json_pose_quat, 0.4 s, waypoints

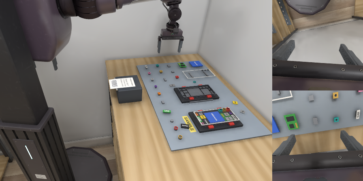R 466 -548 106, -1 1 -100, -21 98 1, 110. L 281 121 51, 0 0 -100, 0 100 0, 110. Base. Camera -590 -437 588, 80 6 -60, 9 -100 2
{"right": {"position": [0.466, -0.548, 0.106], "rotation": [0.003, 0.108, -0.994, -0.003], "gripper": 0.110}, "left": {"position": [0.281, 0.121, 0.051], "rotation": [0.001, 0.000, -1.000, -0.001], "gripper": 0.110}, "base": [0.000, 0.000, 0.000]}

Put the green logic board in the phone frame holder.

{"right": {"position": [0.476, -0.628, 0.099], "rotation": [0.001, 0.150, -0.989, 0.001]}, "left": {"position": [0.281, 0.122, 0.051], "rotation": [0.001, 0.000, -1.000, 0.000]}}
